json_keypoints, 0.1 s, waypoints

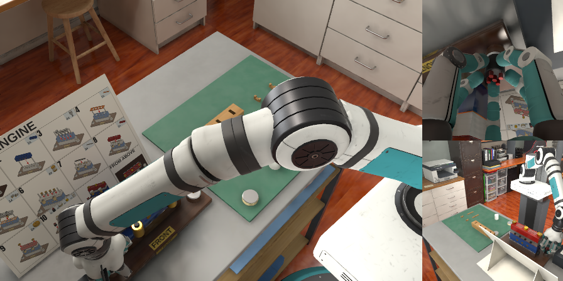R 458 516 69, 15 -10 -98, 95 30 12, 31, tips 0 -22 146, 22 -8 146, 16 19 147, -13 20 147, -22 -5 146. Base. Camera 43 588 951, 47 -41 -78, -65 -76 1
{"arm": {"points": [439.7, 527.8, 187.4, 433.6, 508.2, 66.4, 482.1, 523.3, 72.3], "thumb": [0.0, -21.6, 146.1], "index": [21.7, -8.2, 146.4], "middle": [16.0, 19.0, 146.9], "ring": [-12.7, 20.5, 147.0], "little": [-21.6, -4.5, 146.3]}, "base": [0.0, 0.0, 0.000]}

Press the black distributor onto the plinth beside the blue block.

{"arm": {"points": [439.1, 527.7, 211.1, 433.3, 507.7, 90.2, 481.7, 523.0, 96.1], "thumb": [0.0, -22.0, 146.1], "index": [21.9, -8.3, 146.2], "middle": [16.0, 19.2, 146.6], "ring": [-12.3, 20.2, 146.0], "little": [-22.3, -4.8, 146.4]}, "base": [-0.2, 0.3, 0.000]}
